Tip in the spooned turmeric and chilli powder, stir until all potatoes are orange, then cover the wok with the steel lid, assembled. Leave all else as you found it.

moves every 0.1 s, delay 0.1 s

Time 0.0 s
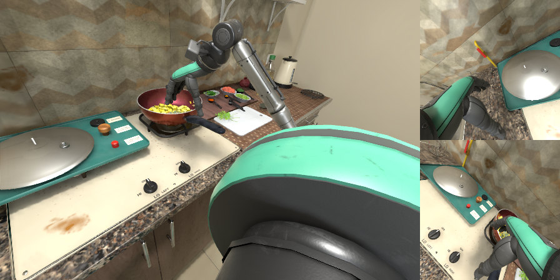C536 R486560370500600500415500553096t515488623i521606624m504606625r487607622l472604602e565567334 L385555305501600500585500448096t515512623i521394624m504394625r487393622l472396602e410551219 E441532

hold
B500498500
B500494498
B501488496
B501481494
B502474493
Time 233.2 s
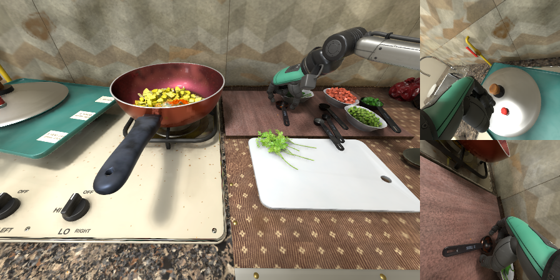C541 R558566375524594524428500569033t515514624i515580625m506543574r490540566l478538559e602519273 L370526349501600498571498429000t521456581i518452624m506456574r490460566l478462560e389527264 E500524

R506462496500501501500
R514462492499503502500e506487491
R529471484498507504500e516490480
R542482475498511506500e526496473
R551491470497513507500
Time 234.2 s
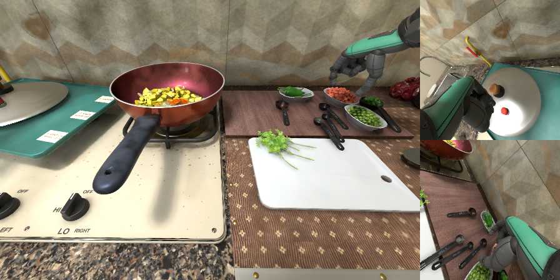C541 R591546356513598513451495587033t515514624i515580625m506543574r490540566l478539559e619519251 L370526349501600498571498429000t521456581i518452624m506456574r490460566l478462560e388527264 E500524

R554496469496513507500e513509469
R553496469496513507500
R554497469496513507500
R554496470497513507500
R554496469497514507500
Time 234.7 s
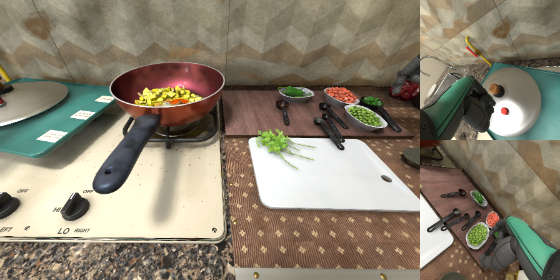C541 R618544339502600505473495596033t515514624i515580625m506543574r490540566l478539559e626525235 L370526349501600498571498429000t521456581i518452624m506456574r490460566l478462560e389527264 E500524

R553496469496514507500
R552499471496512507500
R550502475497510506500
R547509480498507504500
R543514486499505502500
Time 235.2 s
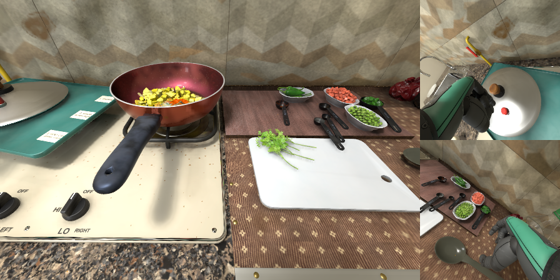C541 R645544324489599501496499600033t515514624i515580625m506543574r490540566l478539559e628529227 L370526349501600498571498429000t521456581i518452624m506456574r490460566l478462560e389527264 E500524

R538518491
R533519494500501500500
R526516497
R518511498
R509506499
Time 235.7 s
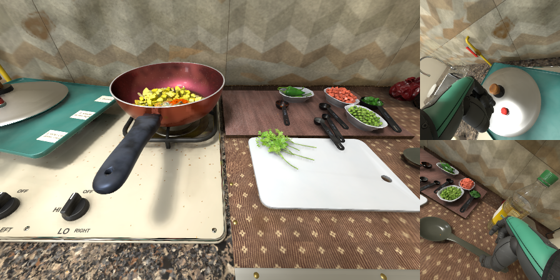C541 R664552319487599501501499600033t515514624i515580625m506543574r490540566l478539559e628529228 L370526349501600498571498429000t521456581i518452624m506456574r490460566l478462560e389527264 E500524

R503502499
hold
hold
hold
hold
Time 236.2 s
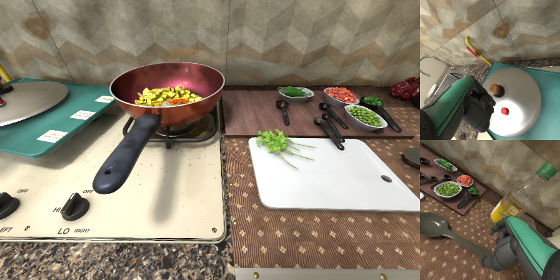C541 R666554319487599500501500600033t515514624i515580625m506543574r490540566l478539559e628529229 L370526349501600498571498429000t521456581i518452624m506456574r490460566l478462560e389527264 E500524

hold
Rt500497501i500504501m500500504
Rt500490501i502512501m499501518r500497509l501499504
Rt500482501i504518501m498520540r498510538l501499523
Rt500479498i505517499m498554544r497543554l498521545
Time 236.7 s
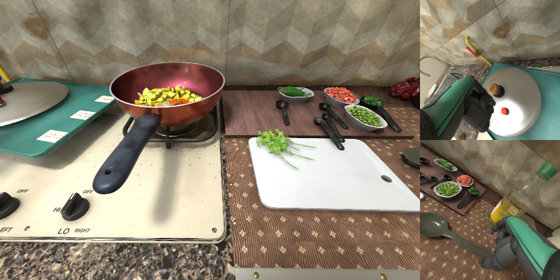C541 R666554319487599501501500600039t515510625i516585626m506543581r490539569l479539560e628529229 L370526349501600498571498429000t521456581i518452624m506456574r490460566l478462560e389527264 E500524

Rt500485497i504513497m499553528r497561541l491556540
Rt500492498m500535508r499552515l492560518
Rm500518500r500524500l497537498
Rm500509500r500512498l501514494
Rl500507496
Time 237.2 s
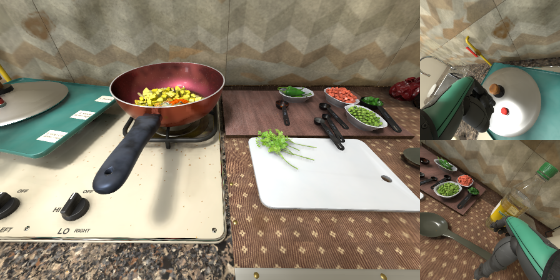C541 R666554319487599501501500600096t515488623i521602625m504601625r487601623l472597606e628529229 L370526349501600498571498429000t521456581i518452624m506456574r490460566l478462560e389527264 E500524

Rl499506497
Rl499506497
hold
hold
hold
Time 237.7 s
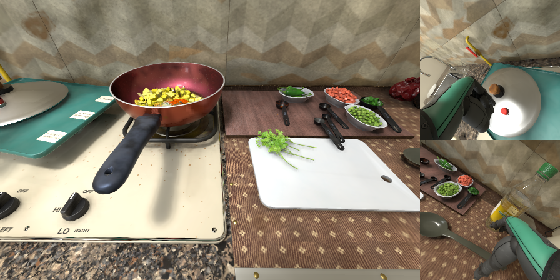C541 R666554319487599501501500600096t515488623i521602625m504606625r487607622l472604603e628529229 L370526349501600498571498429000t521456581i518452624m506456574r490460566l478462560e389527264 E500524

hold
hold
hold
hold
hold
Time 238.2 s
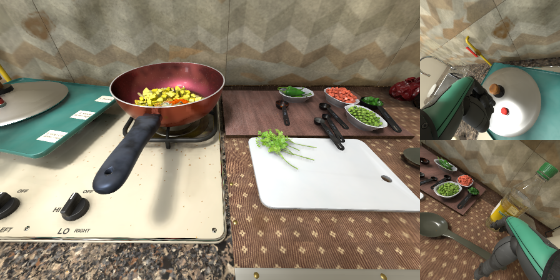C541 R666554319487599501501500600096t515488623i521602625m504606625r487607622l472604602e628529229 L370526349501600498571498429000t521456581i518452624m506456574r490460566l478462560e389527264 E500524

hold
hold
hold
hold
hold
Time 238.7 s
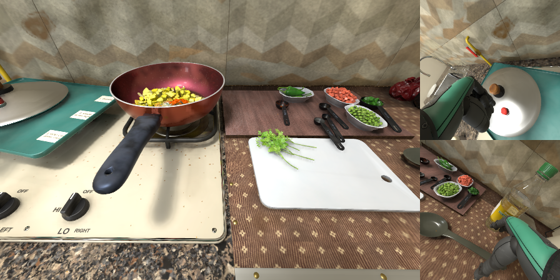C541 R666554319487599501501500600096t515488623i521602625m504606625r487607622l472604602e628529229 L370526349501600498571498429000t521456581i518452624m506456574r490460566l478462560e389527264 E500524

hold
hold
hold
hold
hold
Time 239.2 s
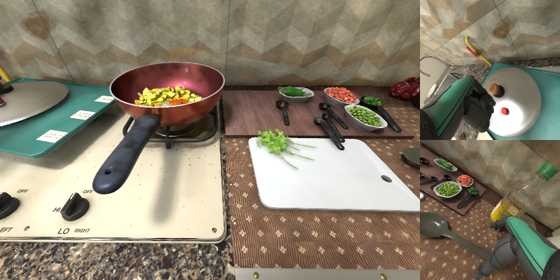C541 R666554319487599501501500600096t515488623i521602625m504606625r487607622l472604602e628529229 L370526349501600498571498429000t521456581i518452624m506456574r490460566l478462560e389527264 E500524

hold
hold
hold
hold
hold
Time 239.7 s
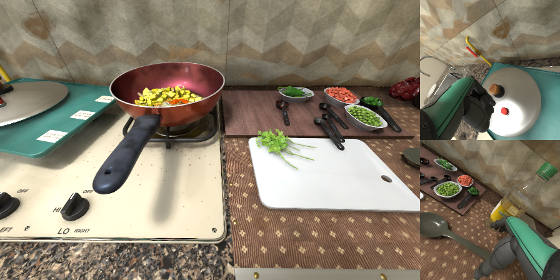C541 R666554319487599501501500600096t515488623i521602625m504606625r487607622l472604602e628529229 L370526349501600498571498429000t521456581i518452624m506456574r490460566l478462560e389527264 E500524

hold
hold
hold
hold
hold
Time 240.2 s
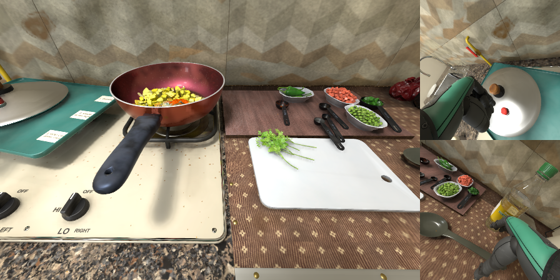C541 R666554319487599501501500600096t515488623i521602625m504606625r487607622l472604602e628529229 L370526349501600498571498429000t521456581i518452624m506456574r490460566l478462560e389527264 E500524

hold
hold
hold
hold
hold
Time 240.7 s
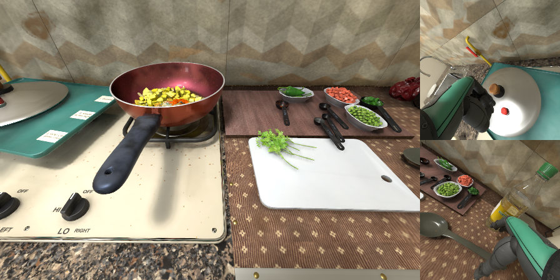C541 R666554319487599501501500600096t515488623i521602625m504606625r487607622l472604602e628529229 L370526349501600498571498429000t521456581i518452624m506456574r490460566l478462560e389527264 E500524

hold
hold
hold
hold
hold
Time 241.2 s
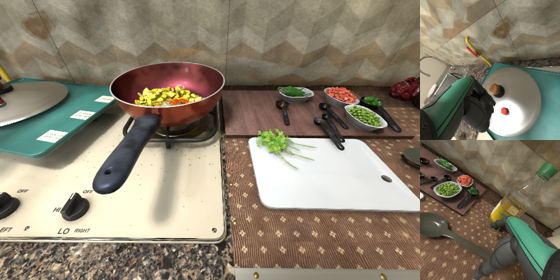C541 R666554319487599501501500600096t515488623i521602625m504606625r487607622l472604602e628529229 L370526349501600498571498429000t521456581i518452624m506456574r490460566l478462560e389527264 E500524

hold
hold
hold
hold
hold
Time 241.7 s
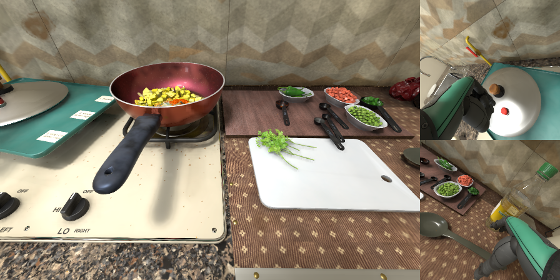C541 R666554319487599501501500600096t515488623i521602625m504606625r487607622l472604602e628529229 L370526349501600498571498429000t521456581i518452624m506456574r490460566l478462560e389527264 E500524

hold
hold
hold
hold
hold
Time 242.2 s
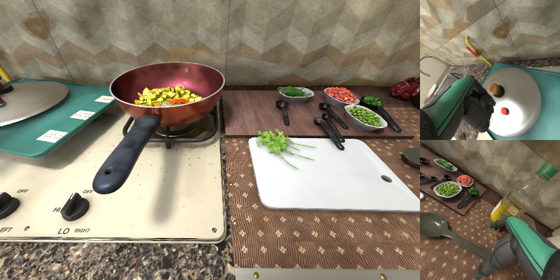C541 R666554319487599501501500600096t515488623i521602625m504606625r487607622l472604602e628529229 L370526349501600498571498429000t521456581i518452624m506456574r490460566l478462560e389527264 E500524

hold
hold
hold
hold
hold
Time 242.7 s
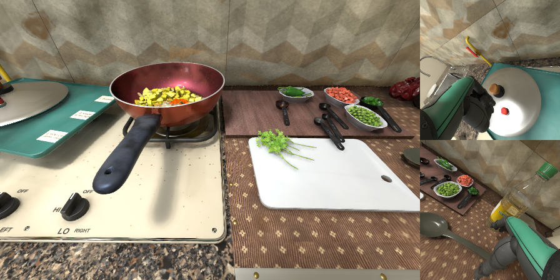C541 R666554319487599501501500600096t515488623i521602625m504606625r487607622l472604602e628529229 L370526349501600498571498429000t521456581i518452624m506456574r490460566l478462560e389527264 E500524

hold
hold
hold
hold
R500500500i500501500r500499500
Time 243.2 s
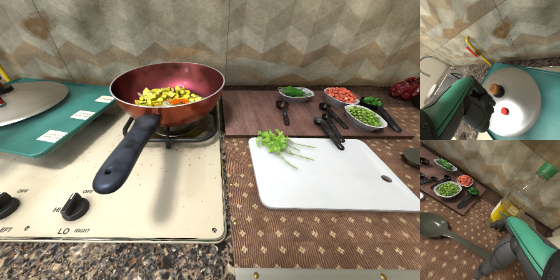C541 R666554319487599501501500600096t515488623i521602625m504606625r487607622l472604602e628529229 L370526349501600498571498429000t521456581i518452624m506456574r490460566l478462560e389527264 E500524

R500505500t500505501i500497500m500495500r500495500l500497502
R500512500
R501517499t500505501i500495500m500495500r500495500l500497502
R501518499499499500500t500507501i500496500m500495500r500495500l500496502
R501517500t500506500i500495500m500495500r500495500
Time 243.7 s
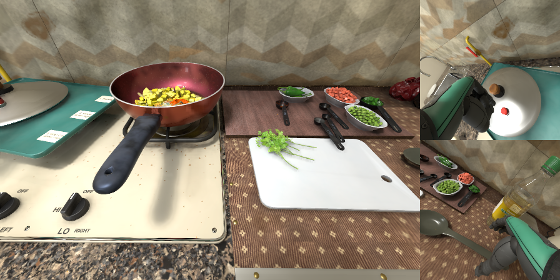C541 R666558319487599500501500600092t515493624i521598625m504601625r487601622l472601604e628530228 L370526349501600498571498429000t521456581i518452624m506456574r490460566l478462560e389527264 E500524

R500517500t500505500i500496500m500495500r500495500l500497501
R500515499t500504500i500496500m500495500r500495500
R500513499t500505500i500496500m500495500r500495500
R500511500500500499500t500505500i500496500m500495500r500495500l500496502
R500511500t500504500i500496500m500495500r500495500l500491504
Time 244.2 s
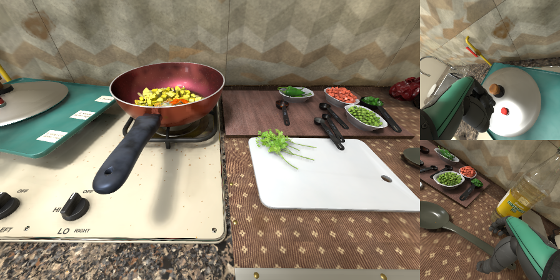C541 R666566319487599500500500600075t515501625i521591626m504593625r487593622l472597606e629531227 L370526349501600498571498429000t521456581i518452624m506456574r490460566l478462560e389527264 E500524

R500510500t500504500i500496500m500495500r500495500l501486503
R500509500t500504500i500496500m500495500r500495500l501491501
Rt500504500i500496500m500495500r500495500l500496500
Rt500504500i500496500m500495500r500495500l500496500
Rt500504500i500496500m500495500r500495500l500495500
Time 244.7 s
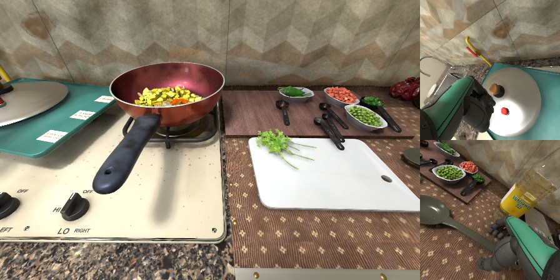C541 R666571319488599499500501600062t515508624i521584626m504585625r487585622l473584609e629532226 L370526349501600498571498429000t521456581i518452624m506456574r490460566l478462560e389527264 E500524

Rt500504500i500495500m500495500r500495500
R500500499t500504500i500495500m500495500r500495500l500496500
Rt500504500i500495500m500495500r500495500l500495500
Rt500504500i501495500m500495500r500495500l500495500
Rt500504500i501495500m500495500r500495500l500495500
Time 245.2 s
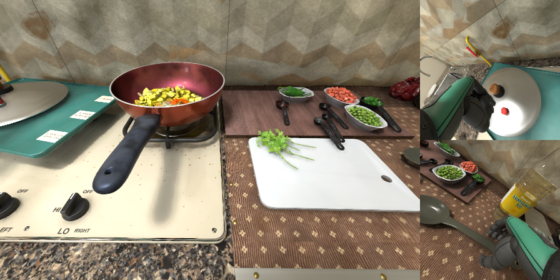C541 R666571318488599499500501600046t515515624i521576626m504576625r487576622l473575609e629532226 L370526349501600498571498429000t521456581i518452624m506456574r490460566l478462560e389527264 E500524

Rt500505500i500494500m500495500r500495500l500495500
Rt500505500i500494500m500495500r500495500l500495500
Rt500505500i500494500m500495500r500495500l500495500
Rt500505500i500494500m500495500r500495500l500495500
Rt500505500i500494500m500495500r500495500l500495500
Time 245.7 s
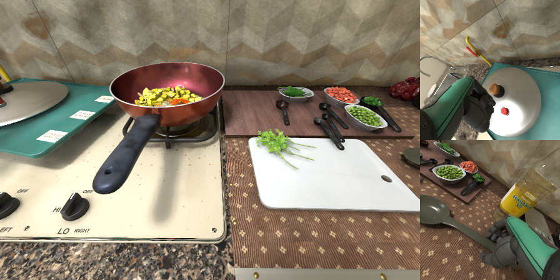C541 R666571318488599499500501600032t515521625i521568626m504569625r487569622l472568609e629532226 L370526349501600498571498429000t521456581i518452624m506456574r490460566l478462560e389527264 E500524

Rt500505500i500494500m500495500r500495500l500495500
Rt500505500i500494500m500495500r500495500l500495500
Rt499505500i500494500m500495500r500495500l500495500
Rt499506500i500494500m500495500r500495500l500494500
Rt500501500i500498500m500495500r500497500l500494500
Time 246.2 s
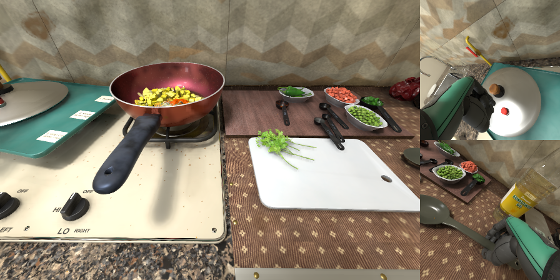C541 R666571318488599499500501600017t515528625i521559626m504561626r487561622l472560609e629532226 L370526349501600498571498429000t521456581i518452624m506456574r490460566l478462560e389527264 E500524

Rm500494499r500500499l500495500
Rt500508498i500495498m500499499r500498499
Rt500514497i499493498
R500499500t501517496i499492498m500499499r500499500
Ri499492497r501498499
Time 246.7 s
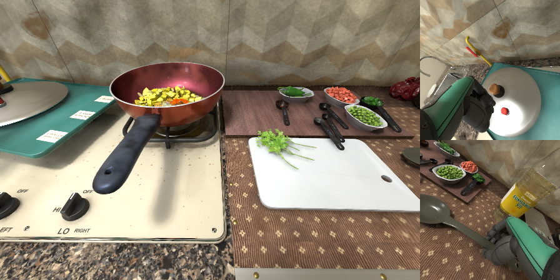C541 R666571318488599499500501600014t515528625i521557626m504558626r487559622l472553609e629532226 L370526349501600498571498429000t521456581i518452624m506456574r490460566l478462560e389527264 E500524

Rt501514496m500497498
Ri500491497m500496498
Rt500513496
hold
hold
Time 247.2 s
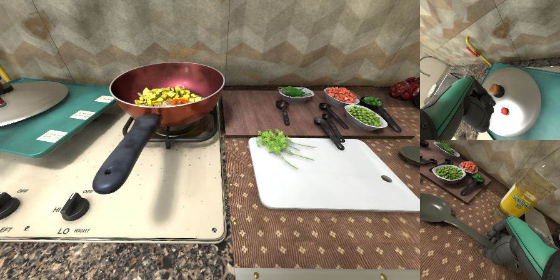C541 R666571318488599499500501600013t516530625i522557626m504558625r488559621l472553609e629532226 L370526349501600498571498429000t521456581i518452624m506456574r490460566l478462560e389527264 E500524

hold
hold
hold
R500494500
R500488500
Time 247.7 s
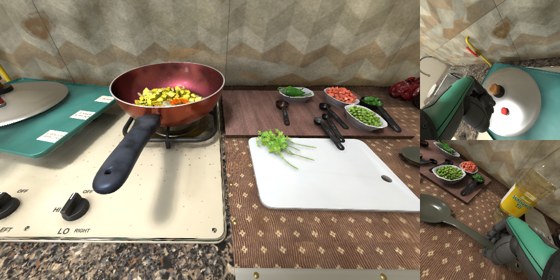C541 R666571319488599499500501600013t515529625i522557626m504558625r488559621l472553609e629532226 L370526349501600498571498429000t521456581i518452624m506456574r490460566l478462560e389527264 E500524

R500481500
R500478499
R500476499
R500477499
R500481500
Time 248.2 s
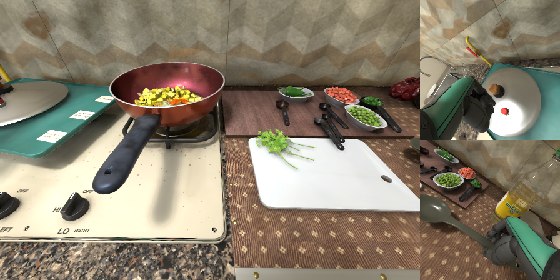C541 R666562318488599500500500600013t515529625i522557626m504558625r488559621l472553609e628531227 L370526349501600498571498429000t521456581i518452624m506456574r490460566l478462560e389527264 E500524

R500486500
R500491500
hold
hold
Rm500498500r500499500l501500500
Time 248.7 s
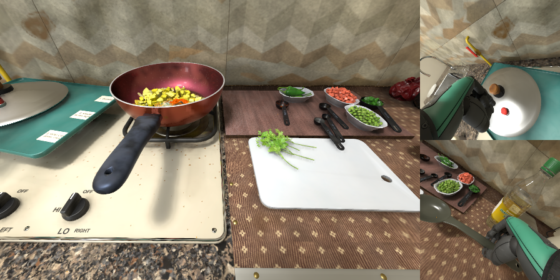C541 R666556318488599499500501600013t515529625i522557626m504558625r488559621l472553609e628529229 L370526349501600498571498429000t521456581i518452624m506456574r490460566l478462560e389527264 E500524

hold
hold
hold
hold
hold
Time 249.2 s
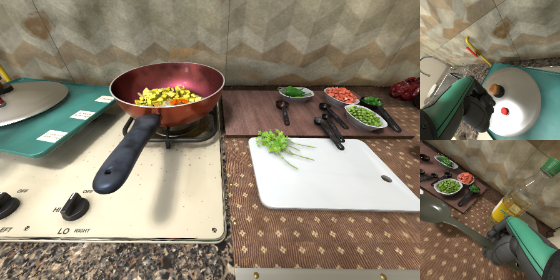C541 R666556319488599499500501600013t515530625i522557626m504558626r488559622l473553609e628529229 L370526349501600498571498429000t521456581i518452624m506456574r490460566l478462560e389527264 E500524

hold
hold
hold
hold
hold
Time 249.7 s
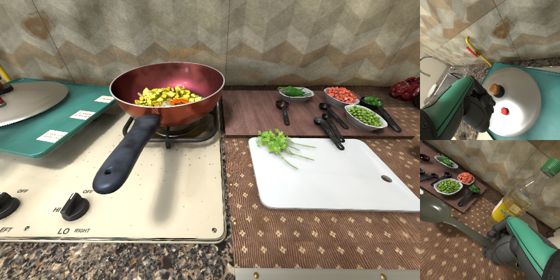C541 R666556319488599499500501600013t515530625i522557626m504558626r488559622l473553609e628529229 L370526349501600498571498429000t521456581i518452624m506456574r490460566l478462560e389527264 E500524

Rt499513497m500497498r500497499
hold
hold
hold
hold
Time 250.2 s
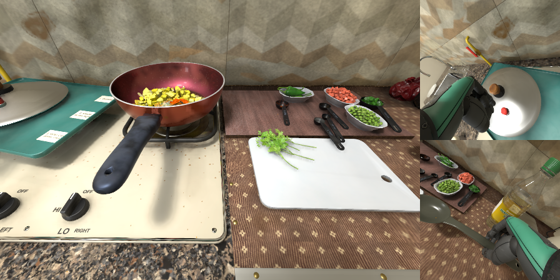C541 R666556319488599499500501600013t515529625i522557626m504558625r487559621l473553609e628529229 L370526349501600498571498429000t521456581i518452624m506456574r490460566l478462560e389527264 E500524

hold
hold
hold
hold
hold
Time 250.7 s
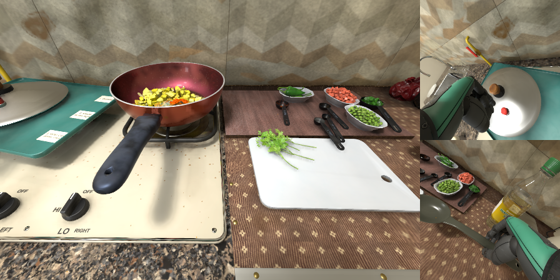C541 R666556319488599499500501600013t515529625i522557626m504558625r487559621l473553609e628529229 L370526349501600498571498429000t521456581i518452624m506456574r490460566l478462560e389527264 E500524

hold
hold
hold
hold
hold
